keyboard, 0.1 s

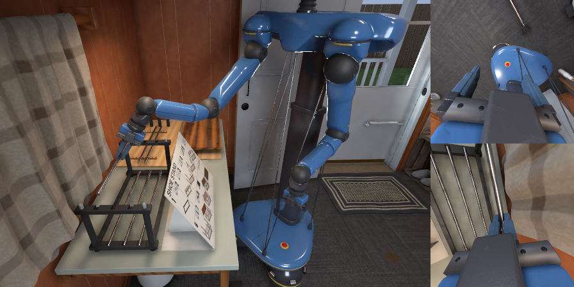R -379 524 812, -51 82 -26, -85 -53 -1, 11. L 348 836 802, 0 100 0, -68 0 73, 94. Base. Camera 1549, 0 50 86, 100 1 0

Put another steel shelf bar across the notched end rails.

R> a1 f5 s6 x10
